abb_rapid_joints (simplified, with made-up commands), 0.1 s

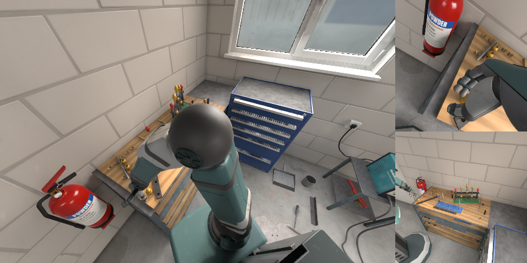R joints -43 12 137 9 18, 324 283 115, -29 -2 -96, 85 46 -27, 24, tips 16 27 124, 24 66 125, 7 67 126. Torso joints 651. Base. Head -25 45. Camera 14 139 776, 64 -30 -71, -42 -91 0
MoveAbsJ [-43.2,12.2,136.9,8.6,18.0], v10, fine, tool0;
g_MoveTo 24.5;
Set_thumb [15.6,27.0,124.5];
Set_index [23.7,66.2,125.5];
Set_middle [6.8,66.6,125.6];
Set_torso [651.0];
Set_base [0.0,0.0,0.0];
Set_head [-25.1,44.9];

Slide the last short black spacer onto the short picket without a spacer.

Set_index [23.7,66.8,125.4];
Set_middle [6.7,67.4,125.2];
Set_base [0.0,0.0,-5.2];
